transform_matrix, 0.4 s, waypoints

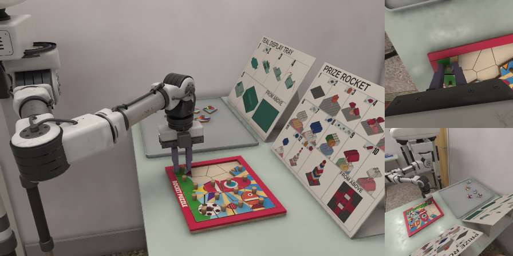R 600 -142 31, 1 0 -100, 100 7 1, 23. Base. Camera 472 -994 526, 17 90 -41, 98 -19 -2
matrix: -0.069 0.998 0.007 0.600 0.998 0.069 0.000 -0.142 0.000 0.007 -1.000 0.031; gripper: 0.023
base: 0.000 0.000 0.000

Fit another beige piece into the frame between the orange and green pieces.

matrix: -0.070 0.998 0.006 0.600 0.998 0.070 0.001 -0.140 0.000 0.006 -1.000 0.049; gripper: 0.024
